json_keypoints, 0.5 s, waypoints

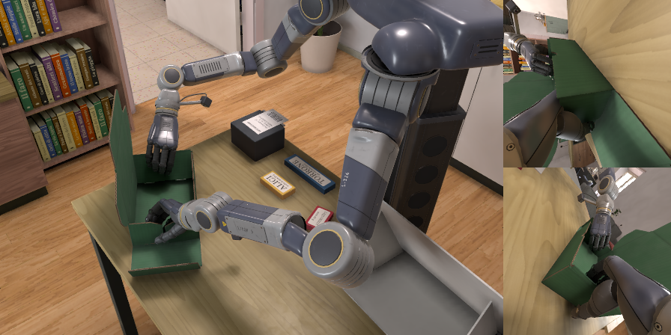R 510 -138 47, 24 16 -96, 4 98 18, 43, tips 15 3 126, 21 62 125, 4 62 125, -12 59 121, -28 61 110. L 539 84 21, 69 4 -72, 0 100 5, 0, tips 15 -40 124, 22 -53 125, 4 -53 124, -13 -53 121, -27 -51 109. Base. Camera 447 888 903, -12 -75 -65, -98 17 -1
{"right": {"points": [480.9, -157.1, 162.2, 508.3, -169.0, 41.8, 511.1, -106.8, 52.9], "thumb": [15.2, 3.4, 126.3], "index": [20.6, 61.8, 125.0], "middle": [3.9, 61.6, 124.8], "ring": [-12.4, 59.1, 121.3], "little": [-27.9, 60.8, 109.6]}, "left": {"points": [455.6, 79.2, 107.7, 538.6, 93.5, 21.7, 538.5, 73.5, 20.6], "thumb": [15.1, -40.0, 123.9], "index": [21.6, -53.3, 124.7], "middle": [4.3, -53.3, 124.5], "ring": [-12.6, -52.6, 121.0], "little": [-26.9, -51.5, 108.9]}, "base": [0.0, 0.0, 0.000]}

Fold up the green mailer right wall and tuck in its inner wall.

{"right": {"points": [482.3, -157.7, 161.9, 509.9, -162.8, 42.7, 512.1, -114.4, 51.3], "thumb": [15.2, 13.0, 126.4], "index": [20.7, 54.7, 123.5], "middle": [3.9, 58.1, 123.6], "ring": [-12.3, 57.5, 120.8], "little": [-27.8, 60.8, 109.6]}, "left": {"points": [454.4, 80.2, 106.3, 538.6, 93.6, 21.2, 538.3, 73.3, 20.2], "thumb": [16.9, -55.5, 118.1], "index": [20.8, -45.8, 121.8], "middle": [4.4, -50.0, 122.8], "ring": [-12.4, -51.4, 120.5], "little": [-27.7, -51.0, 108.7]}}
